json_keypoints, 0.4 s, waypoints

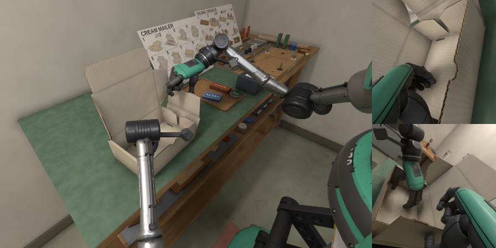R 562 -117 137, 19 34 -92, 27 88 38, 31, tips 16 15 107, 16 78 107, 6 44 74, -10 40 66, -21 39 60. L 548 52 17, 12 9 -99, -69 72 -1, 70, tips 13 -2 124, 20 -87 124, 4 -87 125, -12 -89 121, -28 -91 108. Base. Camera 213 290 477, 47 -60 -65, -79 -61 -1
{"right": {"points": [540.1, -157.5, 248.0, 555.6, -139.0, 127.7, 569.3, -94.3, 147.0], "thumb": [16.3, 15.2, 107.1], "index": [16.0, 77.8, 107.5], "middle": [6.0, 43.8, 74.0], "ring": [-9.9, 40.4, 66.0], "little": [-21.3, 39.3, 59.8]}, "left": {"points": [533.8, 40.6, 135.4, 517.1, 84.4, 16.2, 579.4, 19.7, 17.5], "thumb": [13.2, -2.5, 123.8], "index": [20.3, -87.1, 124.4], "middle": [4.4, -87.4, 125.2], "ring": [-12.3, -88.8, 121.4], "little": [-27.9, -90.9, 108.5]}, "base": [0.0, 0.0, 0.000]}

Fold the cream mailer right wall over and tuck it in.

{"right": {"points": [543.8, -243.3, 248.2, 558.5, -225.0, 127.8, 572.2, -180.3, 146.9], "thumb": [15.5, 15.3, 107.1], "middle": [6.1, 43.5, 74.0], "ring": [-10.0, 40.3, 65.3], "little": [-21.0, 39.3, 59.9]}, "left": {"points": [534.9, 43.2, 113.8, 517.4, 86.9, -4.8, 577.6, 24.3, -5.0], "thumb": [15.2, -5.3, 124.9], "index": [21.0, -87.1, 125.6], "middle": [4.4, -87.6, 125.2], "ring": [-12.4, -89.9, 121.4], "little": [-27.9, -91.4, 108.5]}, "base": [0.1, 0.0, 0.000]}
